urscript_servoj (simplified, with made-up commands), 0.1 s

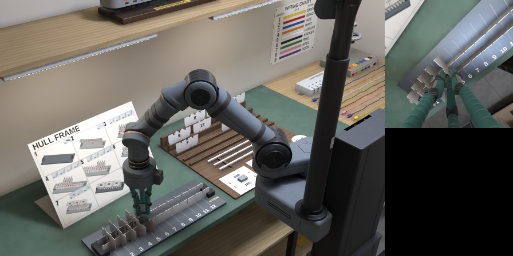R joints -69 19 40 99 -14 49 -142, 373 440 73, 0 -2 -100, 0 -100 2, 18. Torso joints 808. Base. Camera -616 1095 1125, 64 -56 -53, -65 -76 1
servoj([-1.1959, 0.3289, 0.7039, 1.7200, -0.2434, 0.8477, -2.4781])
rq_move(219)
set_torso([0.808])
set_base([0.000, 0.000, 0.0000])

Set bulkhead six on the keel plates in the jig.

servoj([-1.1808, 0.3167, 0.6526, 1.7182, -0.2607, 0.9118, -2.5011])
rq_move(220)
